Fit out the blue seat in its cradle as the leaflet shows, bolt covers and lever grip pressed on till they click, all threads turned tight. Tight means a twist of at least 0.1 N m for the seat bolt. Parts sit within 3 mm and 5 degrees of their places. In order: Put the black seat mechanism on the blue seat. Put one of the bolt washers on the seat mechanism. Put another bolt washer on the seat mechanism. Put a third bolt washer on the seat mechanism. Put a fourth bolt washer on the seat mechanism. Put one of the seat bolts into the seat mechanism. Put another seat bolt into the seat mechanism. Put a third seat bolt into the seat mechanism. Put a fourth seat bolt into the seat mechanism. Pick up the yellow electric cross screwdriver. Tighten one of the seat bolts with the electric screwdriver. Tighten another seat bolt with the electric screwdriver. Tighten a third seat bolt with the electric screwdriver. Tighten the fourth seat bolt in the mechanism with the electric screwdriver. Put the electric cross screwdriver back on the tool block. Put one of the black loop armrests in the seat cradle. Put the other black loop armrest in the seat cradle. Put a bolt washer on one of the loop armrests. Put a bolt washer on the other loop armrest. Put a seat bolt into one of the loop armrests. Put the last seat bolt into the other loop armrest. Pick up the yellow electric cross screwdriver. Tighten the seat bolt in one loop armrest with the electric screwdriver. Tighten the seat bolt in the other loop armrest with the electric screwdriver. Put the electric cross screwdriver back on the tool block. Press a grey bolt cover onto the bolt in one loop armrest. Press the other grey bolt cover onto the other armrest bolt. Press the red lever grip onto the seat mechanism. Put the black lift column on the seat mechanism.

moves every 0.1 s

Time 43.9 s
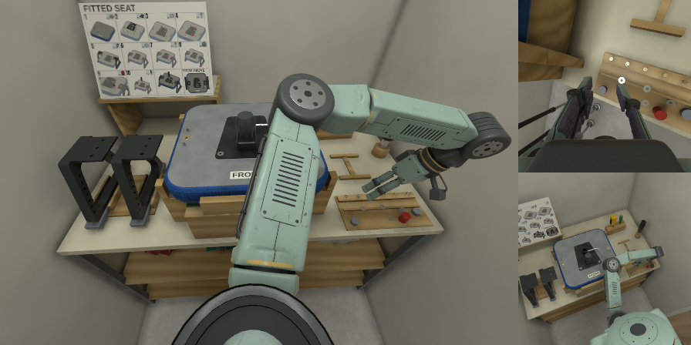C548 R586622340463591518589530535040e517549329 E496547

R537541489504500505500e551523492
R535539490503500505500
R531536491503500504500
R522526494502500503500
R514515496
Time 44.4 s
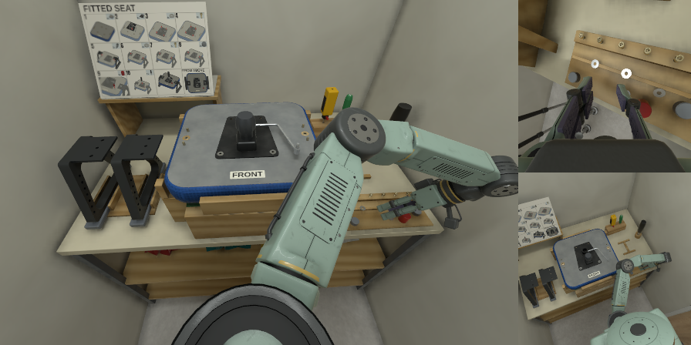C548 R600638336455587522586535537040e540562324 E496547

R507506499
R502502500
hold
hold
R500502500
R500504500
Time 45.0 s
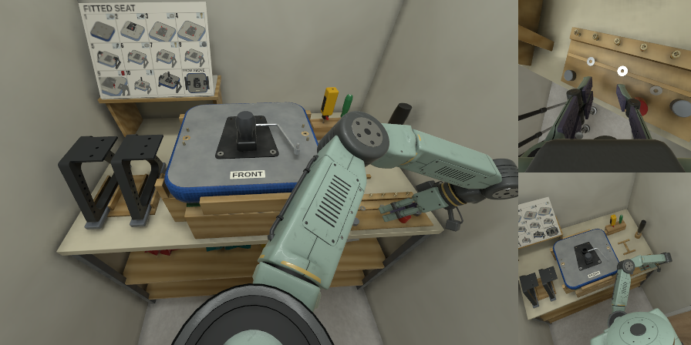C548 R602640336455587522586535537040e542563323 E496547

R499505500500500501500
R499505500
R500505499
R500506499
R498506499500497500500
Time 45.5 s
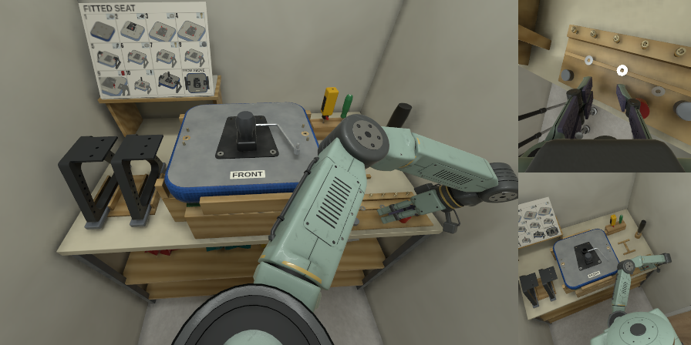C548 R602642336455586522586535537040e543565323 E496547

R496505499500493500500
R495502499500487500500
R494501498500483500500
R495501498500481500500
R495501498500481500500e501501500
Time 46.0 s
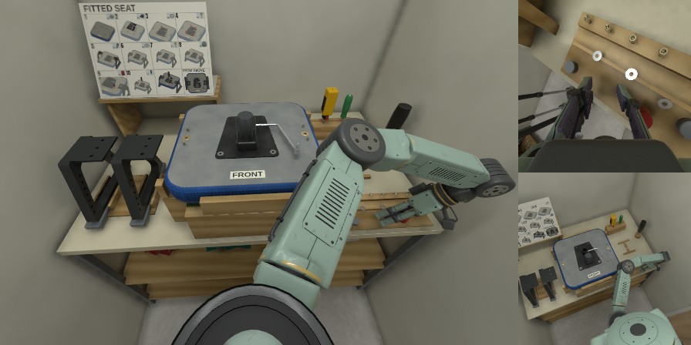C548 R600644335451587511575535556040e543567324 E496547

R496501498500481500500e502495498
R496501498500480500500e501496499
R496501498500480500500
R494501499500481500500
R491501500500485500500
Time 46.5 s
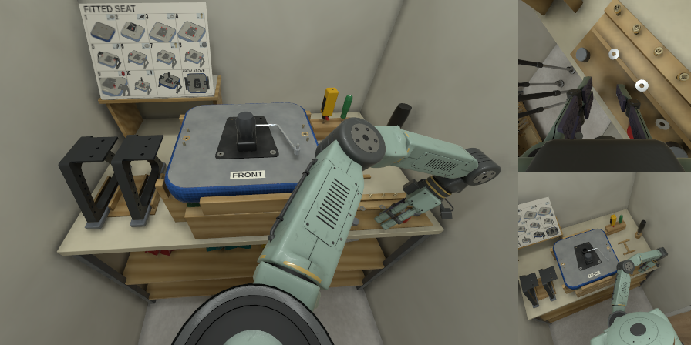C548 R598644334451587495552535578040e542567324 E496547

R487501501500489501500
R485501501499494500500
R484501501
R483501502
R482501502500500501500
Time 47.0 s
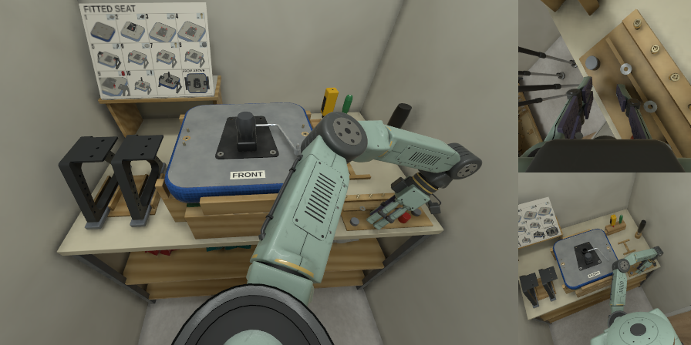C548 R591644334452587489544535583040e534565327 E496547

R483501502
R483501502
R484501502
R487501502
R492501501
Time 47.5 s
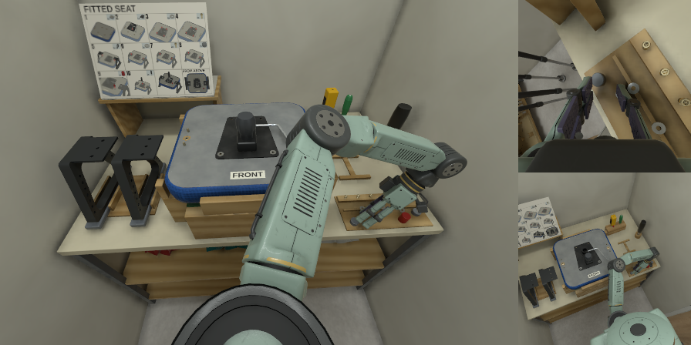C548 R583644335451587489544535583040e527563330 E496547

hold
hold
hold
R496501502500503500500
R492501504500507500500
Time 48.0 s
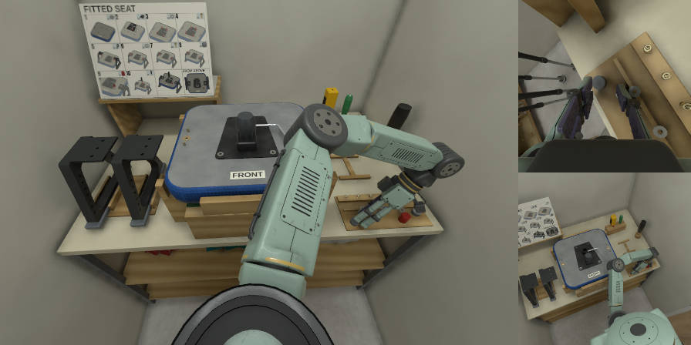C548 R582644335451587489544535583040e526563330 E496547

R489501504500512500500
R489501503500516500500
R490501502500518501500
R489501502499518501500
R486501502499513501500
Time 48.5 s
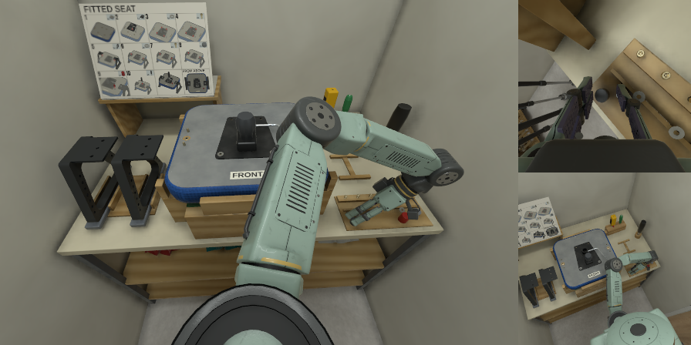C548 R576644337450587503565535568040e522560331 E496547

R483501501500509500500
R484502501500508500500
R484502501500510500500
R487502501499514501500
R489502501499517501500
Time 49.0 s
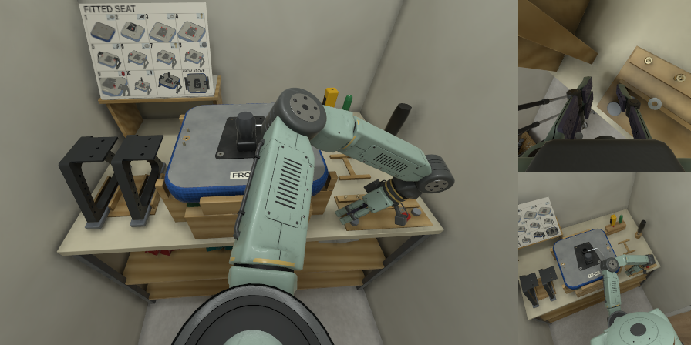C548 R569644337452587513577534554040e515556331 E496547

R492502501499519501500
R493502501500519501500
R494500499500518500500
R494500497500517500500
R496500495500513501500
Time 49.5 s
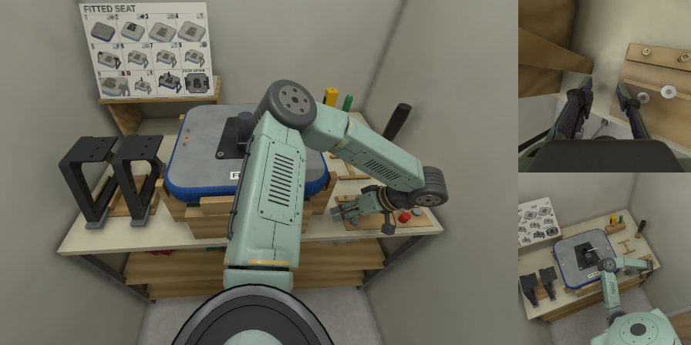C548 R566644337458587528590535527040e510552331 E496547

R498500493500508501500
R499500492499504500500
R499500491
R499500492500500500500
R499500492
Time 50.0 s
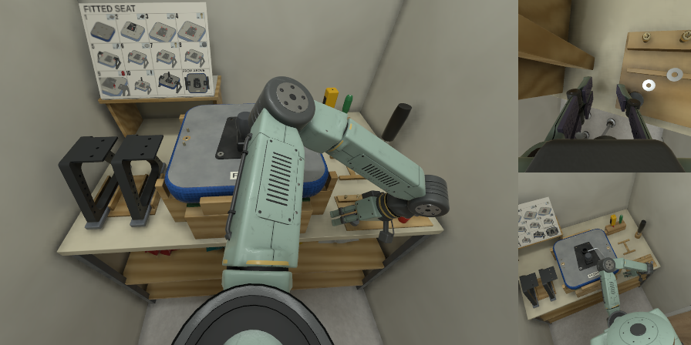C548 R565644333460587531592535519040e510551331 E496547

R500500493
R500500494
hold
hold
hold
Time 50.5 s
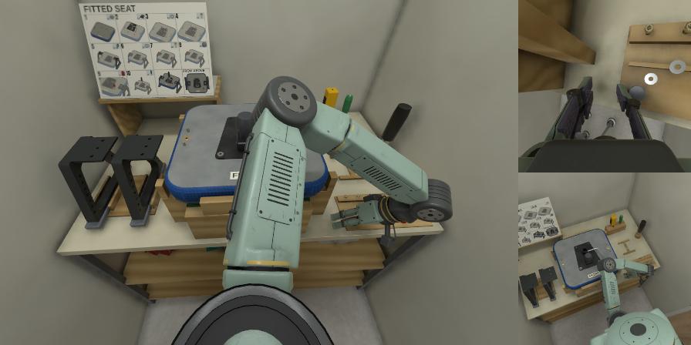C548 R565644331460586531591535520040e510551331 E496547

R500496500
R500491500500501500500
R502488503499506499500e491498500
R505489505498512499500e488503502
R506491508498516499500e487503502
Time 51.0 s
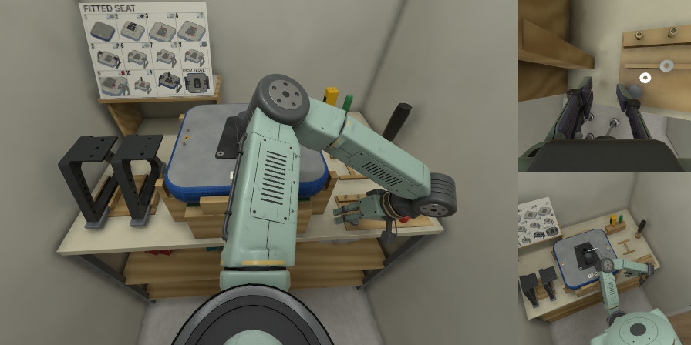C548 R566639332464587533593535511040e507550331 E496547

R507492508498518498500
R508494509498519498500
R509495510499518499500
R509497511500519500500e490505502
R509499511500519500500e487514505
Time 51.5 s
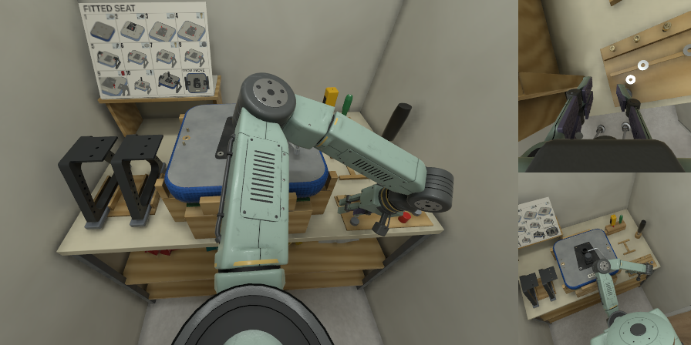C548 R570636337478589541591533477040e502550331 E496547

R508501510501518499500e488512504
R509502510501518500500e490505502
R509504510502518500500e493501500
R508506510502518501500
R507506509503517500500
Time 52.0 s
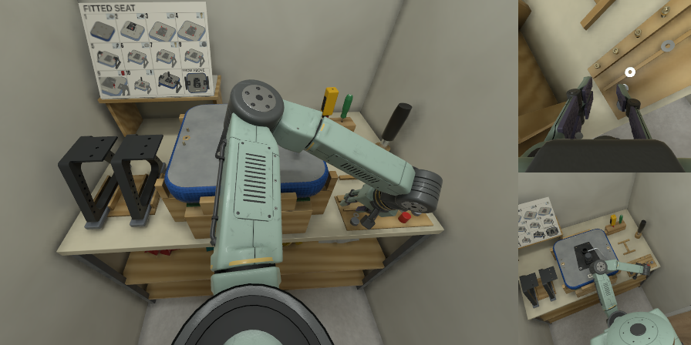C548 R575638342492587548579534450040e497553332 E496547

R506505507503514500500
R503503503502508500500
R501501501
hold
R500500500
hold
R500502500
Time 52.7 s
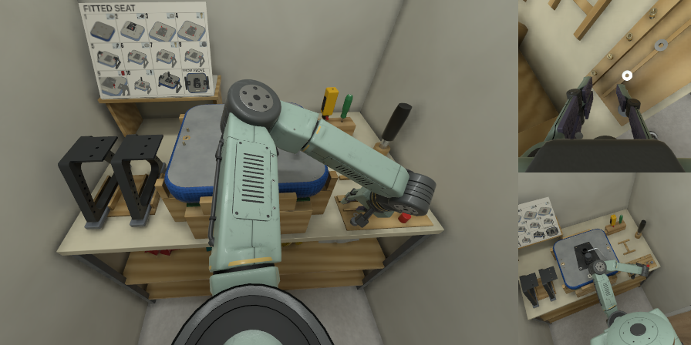C548 R576639344497586551574536443040e496553332 E496547

R500504500
R500505500499500500500
R500505499
R499505500
R499506500
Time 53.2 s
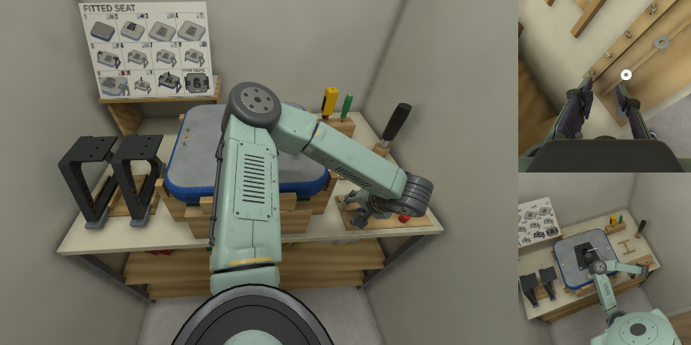C548 R576642344497587550574535443040e496554332 E496547

R498506500
R496506500
R491504499
R486502499
R483502498
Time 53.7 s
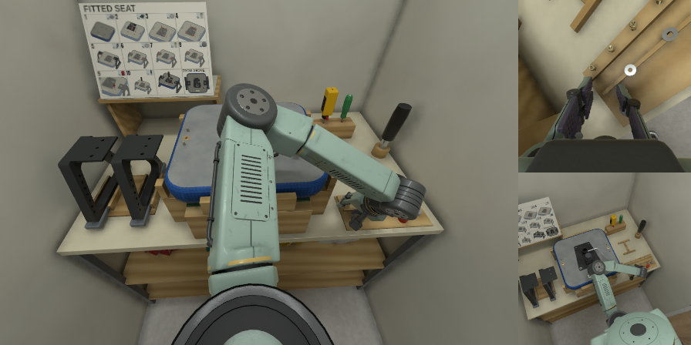C548 R573643343498587550574535443040e493555333 E496547

R484502497
R487502495
R491502494500499501500
R494502493500496501500
R495501492500493501500
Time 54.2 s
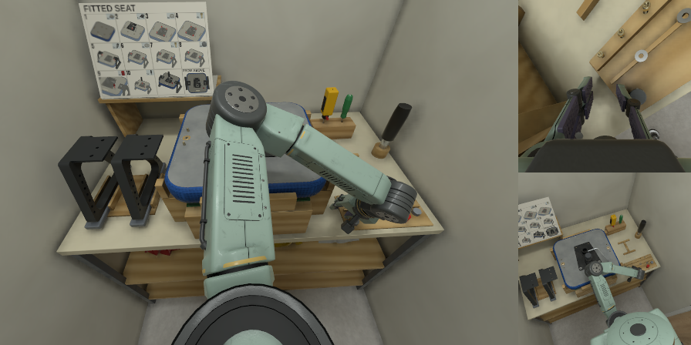C548 R567643341496587550575535444040e490553332 E496547

R496501491500489500500
R497501491500486500500
R498501492500484501500
R498501492499483501500
R498501492499482500500
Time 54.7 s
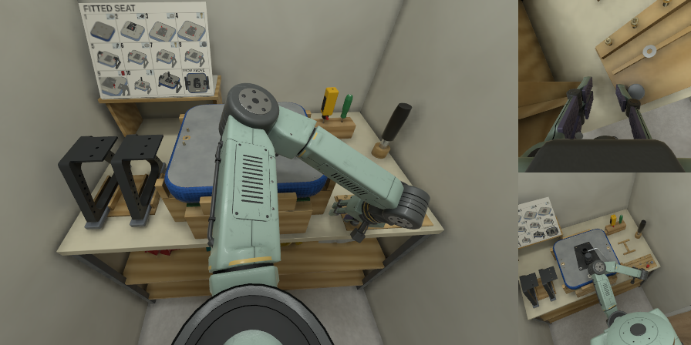C548 R565643337486586548585536461040e496555333 E496547

R499501491500483500500
R499501491500485500500
R499501491500488501500
R499501493500492501500e507507502
R500502494500495500500
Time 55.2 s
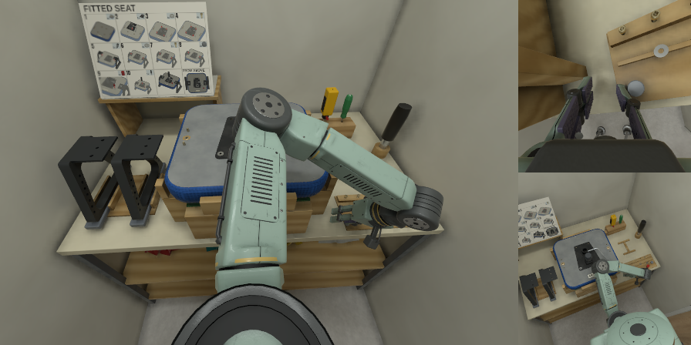C548 R565643333474586543592535485040e501558333 E496547

hold
hold
hold
hold
R499501498
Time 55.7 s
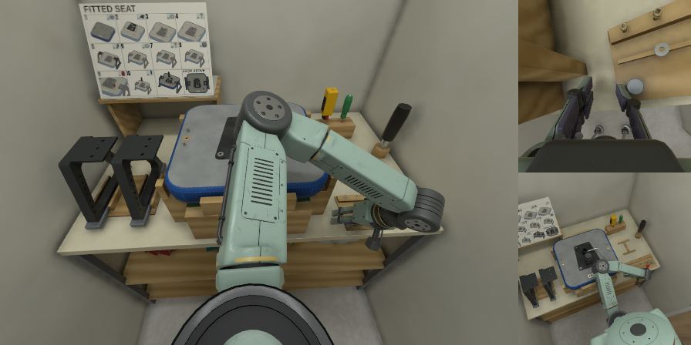C548 R565644332473587542593535487040e501559334 E496547

R499501496
R499501494
R500501493
R500500493
R500500494
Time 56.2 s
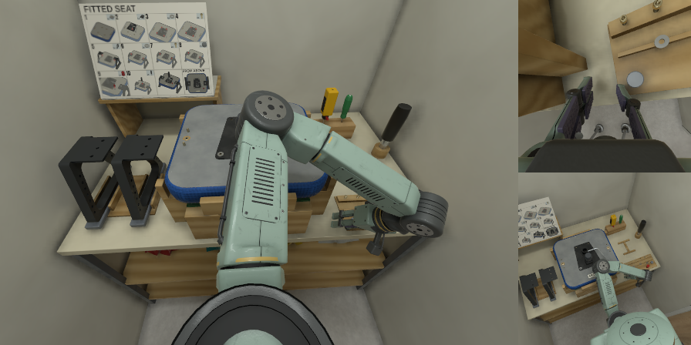C548 R564644329473587542593535487040e502559333 E496547

hold
hold
hold
R500495500
R500491500499501500483
R502491500496506497500
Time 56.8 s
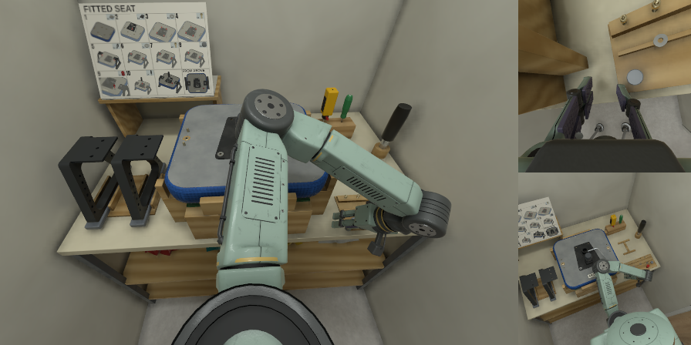C548 R564642328473587542593535487040e502557333 E496547

R504497500493511494500
R505500500492514493500
R505502500492516492500
R506502500493517491500
R505502500493517490500
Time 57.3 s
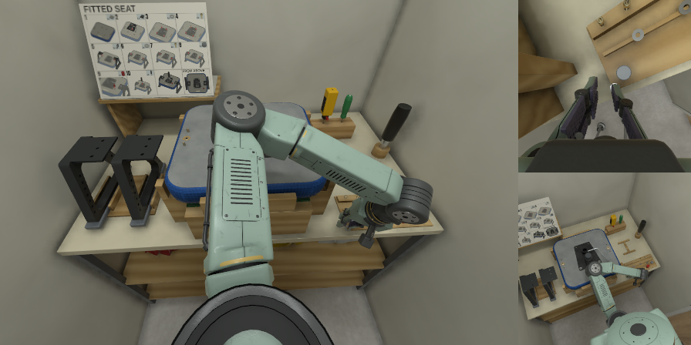C548 R567641328494594534590521461023e488559333 E496547

R506502500494517490500
R505501500495517490500
R505502499495516490500
R504501499497514491500
R503500500498509494500
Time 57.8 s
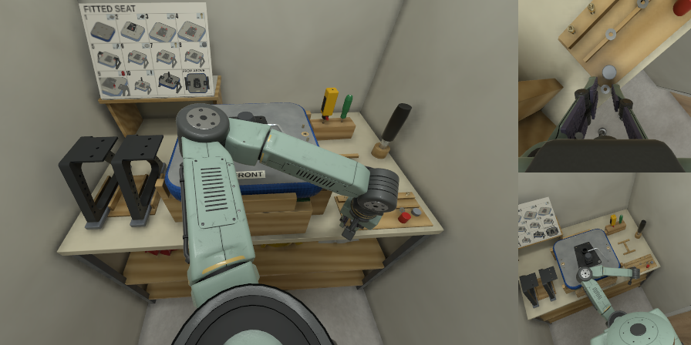C548 R569642328518595524576502436023e472564330 E496547

hold
hold
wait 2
R500501500
hold
R500501499
